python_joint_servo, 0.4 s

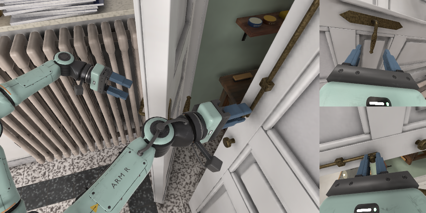R joints -109 38 -112 98 -65 33 -5, 424 -237 1246, 78 -60 -16, -13 10 -99, 21. L joints 40 18 45 76 39 70 -1, 437 134 1116, 25 -91 -34, -8 33 -94, 64. Torso joints 244. Camera 86 -203 1633, 53 30 -79, 49 -87 0
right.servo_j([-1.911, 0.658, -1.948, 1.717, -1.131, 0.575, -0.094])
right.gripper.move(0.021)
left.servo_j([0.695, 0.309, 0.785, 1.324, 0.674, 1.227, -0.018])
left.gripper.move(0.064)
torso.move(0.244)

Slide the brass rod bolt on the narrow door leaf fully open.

right.servo_j([-1.901, 0.656, -1.931, 1.765, -1.178, 0.564, -0.024])
right.gripper.move(0.000)
left.servo_j([0.691, 0.313, 0.784, 1.319, 0.670, 1.226, -0.015])
